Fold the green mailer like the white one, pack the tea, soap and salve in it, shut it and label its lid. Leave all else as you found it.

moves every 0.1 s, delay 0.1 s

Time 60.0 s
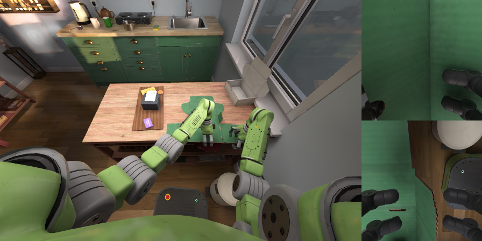C555 R582673331486599500497499400048t519468631i518532630m482532631r482468630e559620263 L543679333515591461510538592044t518529628i518468631m482468630r482532631e487617297

R503503518 Lt500506503
R504496519501500500500 Lt500507504
R502493520 Lt500508504
R499492520 Lt500508504
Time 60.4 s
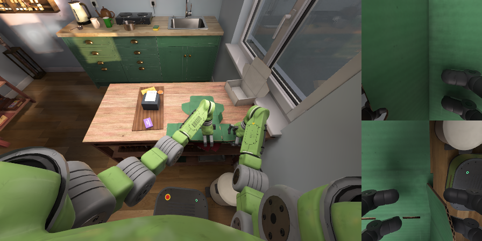C555 R583673340486599500497500400048t519468631i518532630m482534631r482468630e562618270 L543679333515592463509536593044t518528629i518468631m482468630r482532631e487617296

R495492521m500497499 Lt500509504
R489491521m500495498
R482492519 Lt500510505
R477493516m500494498 Lt500509504
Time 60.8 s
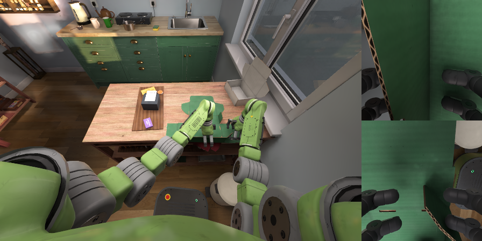C555 R580670347487599501497500400048t519468631i518532630m482535632r482468630e562616276 L543679333515592464509535593045t519529629i518468631m482468630r482532631e487618296

R474495510m500494498
R471497505
R470502497
R473504491
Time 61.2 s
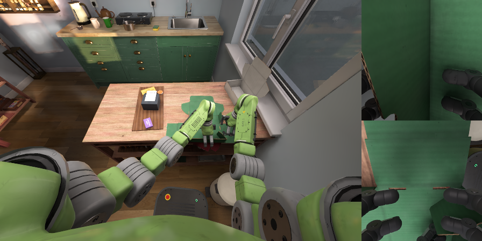C555 R568668351487599501497500400048t519468630i518532630m482529629r482468630e558617276 L543679333515592464509535593045t519529629i518468631m482468630r482532631e487618296

R477506487m500501500 Lt499508503
R481507486e492505483
R487506488m500502501e495503486
R494504493m500502501e497502491 L498515493492502499500t500507503
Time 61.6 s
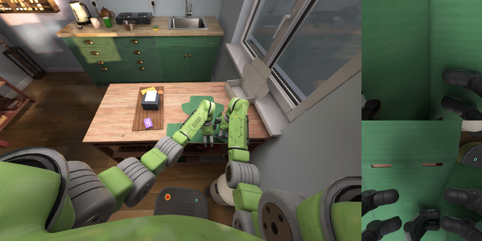C555 R559671345487599501497500400048t519468630i518532630m482529630r482468630e554620270 L543679333515592464509535593046t518530629i518468631m482467630r482532631e487618296

R498503497m500503501e499502496
Re500501499 Lt500506503
Rm500502501 Lm500501500
Rm500502501 Lt500506503
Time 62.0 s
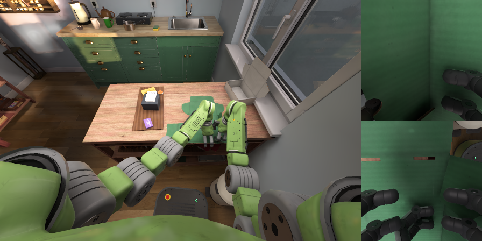C555 R558672344487599501497500400048t519468630i518532630m482532631r482468630e554620269 L543679333515592463509536593045t518530629i518468631m482468630r482532631e487618296

Lm500501501
R502499502 Lt500505503
R505494506
R509488510 Lm500501500
R511481512
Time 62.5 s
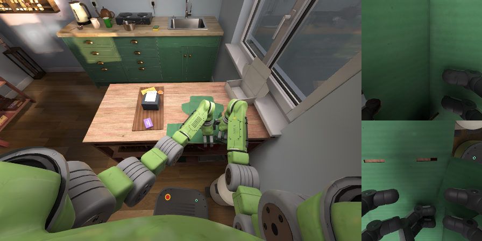C555 R560668346486599501497500400048t519468631i518532630m482532631r482468630e555619271 L543679333515592463509536593045t518529629i518468631m482468631r482532631e487618296

R510475511 L497514493t500505503
R508477508m500500499 L497508492m500501499
R505483504 L497499492
R502490502 L498486490495501499500t500503503
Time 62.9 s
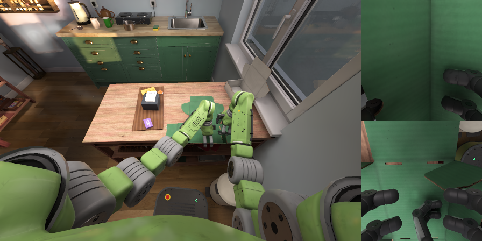C555 R563659349486599501497500400048t519468631i518532630m482532630r482468630e556613274 L542678331514591461510538592050t518534632i518468631m482469630r482532631e486617295

R499495499500500500500 L498474489499500499500t500500501m500499500
R494499494499500500500 L498469491506499499500t500499499
R489501489498500500500 L495473492511498499500t500499499
R482503483496499501500 L487481495513498500500t500499499
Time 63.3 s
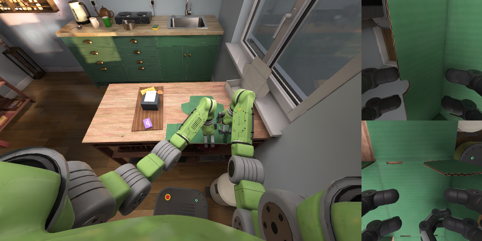C555 R560659347486599499497499400048t519468631i518532630m482532630r482468630e555613273 L541668328516594469509530595049t518533631i518468631m482468630r482532631e483619288

R476506477494499501500 L478488498512498500500
R472508475492499501500 L466494501510498501500
R471508474492499502500 L455498502509498501500
R471508474492499502500 L449500502508499501500
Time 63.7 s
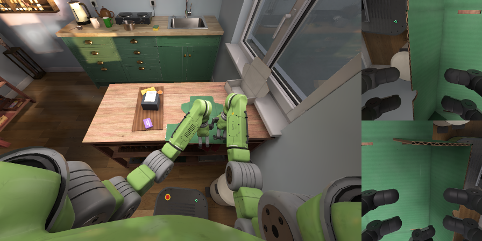C555 R550662337484598489498489401048t519468631i518532630m482532630r482468630e552613267 L528665329516598486505513599048t518532631i518468631m482468630r482532631e473624278

R473507475493499502500 L448500501507499502500
R480505480494499501500 L450500501507499502500
R487503487496499501500 L454501501506499502500
R493502494 L465501501505500502500
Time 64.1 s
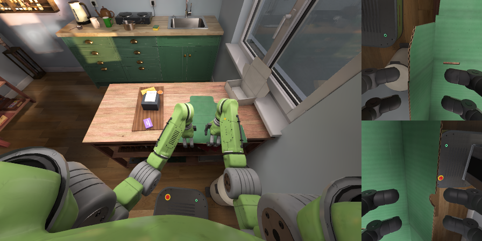C555 R541664328483597481500480402048t519468631i518532630m482532630r482468630e550613264 L508664330515599497504503600048t518532631i518468631m482468630r482532631e462627269

L477501501503500501500
L488501501
hold
L500500499500500501500
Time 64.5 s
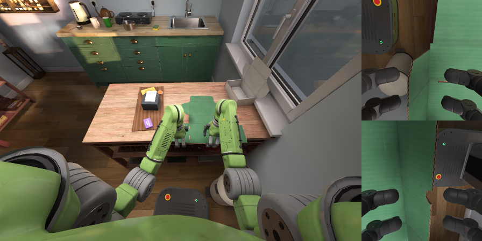C555 R540665328482596480500480402048t519468631i518532630m482532630r482468630e550613264 L501665331515599499503500600048t518532631i518468631m482468630r482532631e459628266

hold
hold
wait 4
L500500499
hold
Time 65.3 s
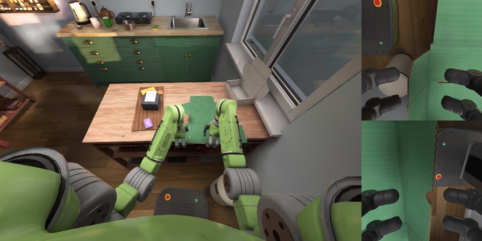C555 R540665328482596480500480402048t519468631i518532630m482532630r482468630e550613264 L501665331514599499503500600048t518532631i518468631m482468630r482532631e459628266

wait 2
R500501498497500500500
R500504497494499500500
R499509497491498500500 L500500500
R499513497489498500500
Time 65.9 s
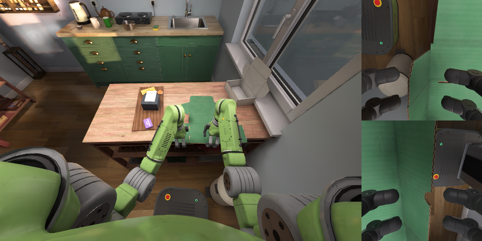C555 R541666327482595474501474403048t519468631i518532630m482532630r482468630e550611268 L501665331514599499503500600048t518532631i518468631m482468630r482532631e459628266

R499517500489498500500e500489525 Le500501501
R499520504490498500500
R500519508494499500500
R500518510 L500501498
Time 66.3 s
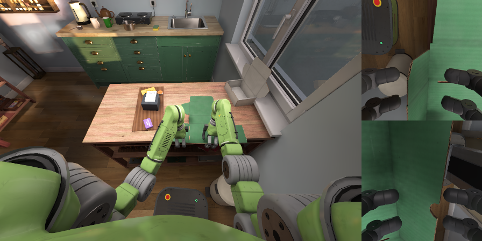C555 R540674328483589459504459409048t519468631i518532630m482532630r482468630e550610278 L501666331514599499503500600048t518532631i518468631m482468630r482532631e460629266

R500515506 L500505498
R500512501501500500500 L500512499
R500512496 L500519502
R500515493 L499524506
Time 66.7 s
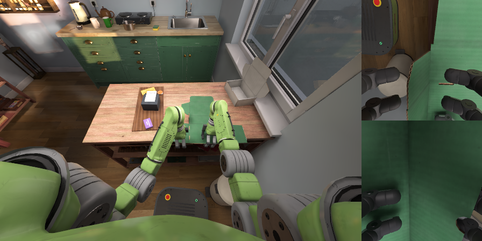C555 R541679332483590460504460408045t518471629i518532630m482533630r482468630e550613280 L502671332514599499503500600048t518532631i518468631m482468630r482532631e460631267

R500516492t500496502 L499520512
R500517491t500495503 L499512516
Rt500493504 L498502518
L498496519
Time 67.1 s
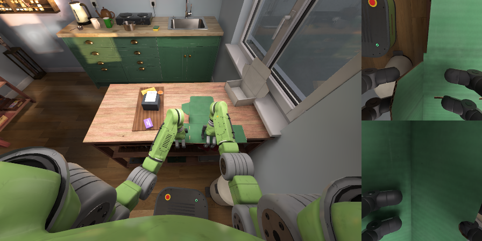C555 R541680332484592464503464407044t518472628i518532630m482533630r482468630e550615278 L501676338514599499504501600048t518532631i518468631m482467631r482532631e461632271

Rt500491504 L500492519m500501500
Rt500491505 L502490520m500502500
Rt500490505 L507490520
Rt500490505 L513490520m500504499
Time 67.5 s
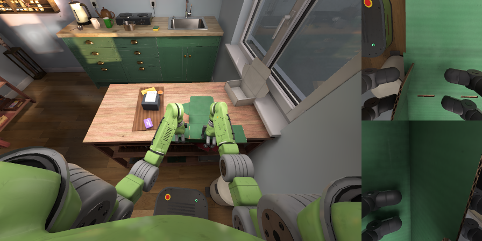C555 R541680332485592465503465406045t518471629i518532630m482533630r482468630e550615278 L502673346514599499503500600048t518532631i518468631m482465632r482532631e463629278

L520491518
Rt500491504 L525491514m500505498
L528494508
Rt501492503 L530496503m500505498
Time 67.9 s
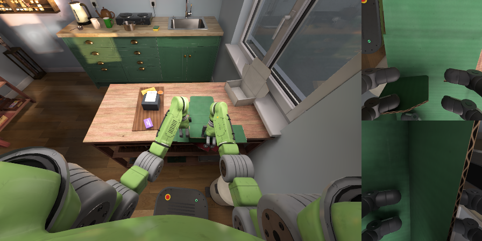C555 R541680332485592465503465406045t518470630i518532630m482533630r482468630e550615278 L511669351514599499504500600048t518532631i518468631m482468630r482532631e469626285

L530502496
L528506490
L523508487
Rt500493503 L519510485m500500501
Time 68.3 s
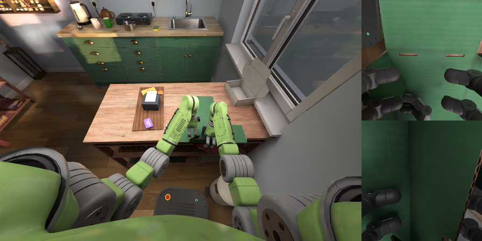C555 R541680332485592465503465406045t519471629i518532630m482533630r482468630e550615278 L523670348514599499504500600048t518532631i518468631m482471629r482532631e474625286

L513509488
L507506492m500498501
L503503497
Rt500493503 Lm500498500
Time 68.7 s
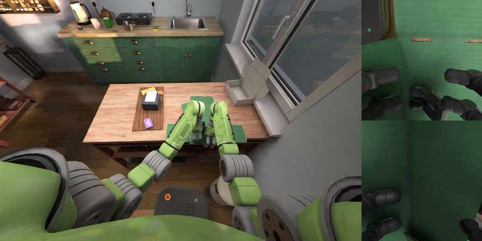C555 R541680332485592465503465406045t519471629i518532630m482533630r482468630e550615278 L526672343514599499503500600048t518532631i518468631m482470630r482532631e474627283

hold
Rt500494503 Lm500498500
L500500501
L499498502
L496493506
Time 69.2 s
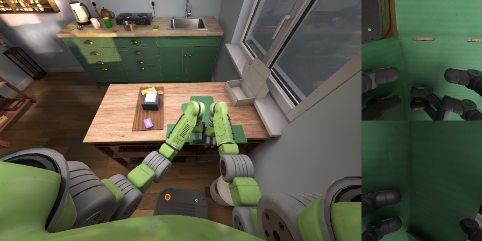C555 R541680332484592465503465406045t518471629i518532630m482533630r482468630e550615278 L526672343514599499503500600048t518532631i518468631m482468630r482532631e474627283

L493488510
L492480512m500499501
R500514492 L492475511
R500508492t500494503 L494476509m500500501
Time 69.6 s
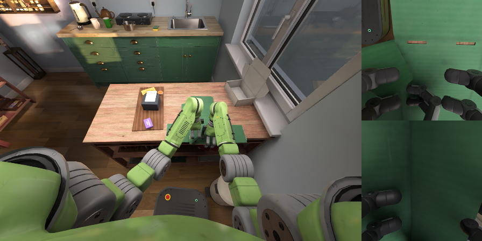C555 R541680332484592465503465406045t518471629i518532630m482533630r482468630e550615278 L523665347514599500503500600048t518532631i518468631m482467631r482532631e474623286

R500499491 L496482505t500498500i500503500m500503500r500498500
R500487489495500502500 L498490503500497500500t500492500i500508500m500509500r500492500
R499475488499500502500t500498505i500503505m500503505r500497505 L499495503500494500500t500489500i500512500m500512500r500489500
R499469489505501501500t500497508i500506510m500505510r500495510 L499496504501489500500t500494500i500505500m500506500r500495500
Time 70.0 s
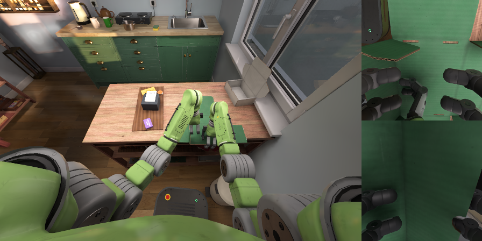C555 R540674327483591463504463407052t518465633i518533632m482533631r482467632e549611273 L521659349514599500499501600034t518525631i518475631m482474631r482525631e474621286

R500473490510503500500t500491514i500513515m500512515r500487515 L499496506501485499500t500497500i500505500m500506500r500495500
R500481496512506499500t500487510i500511510m500510510r500489510e501501475 L499496509500482498500r500497500
R501487503510509498500i500510506m500510506r500490506 L499496511500481499500
R501493509507513498500t500495501 L499497512500481499500t500502499i500501499m500502499r500499499
